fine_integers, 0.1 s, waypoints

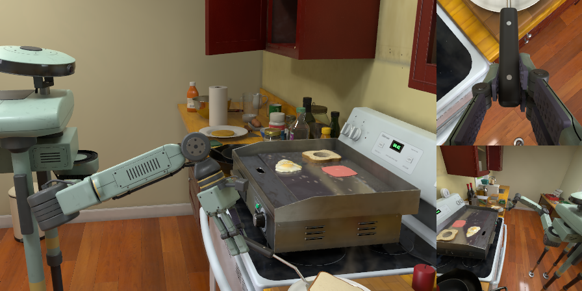R 634 -473 125, 37 -33 -87, -66 -75 0, 19. Base. Camera 404 -1396 627, 18 95 -27, 98 -19 0
63394,-47316,12457,26821,-10171,7101,1914,0,0,0

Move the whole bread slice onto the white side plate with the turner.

63548,-47585,12696,26990,-10269,6703,23,-5,-13,-2
